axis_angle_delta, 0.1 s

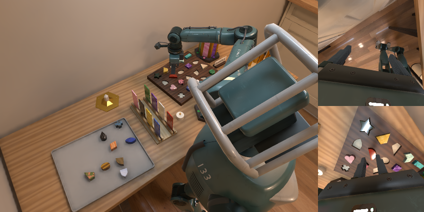R 224 -616 80, 1 -1 -100, 6 -100 1, 29. L 311 361 233, 0 0 -100, 0 -100 0, 110. Base. Camera 208 296 922, 6 -62 -78, -99 -10 0

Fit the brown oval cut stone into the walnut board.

right position: 1.3 2.8 4.5; rotation: 0.21 0.01 0.98 2.4; gripper: 3.2
left position: 0.0 0.0 0.0
base: 0.0 0.0 0.0
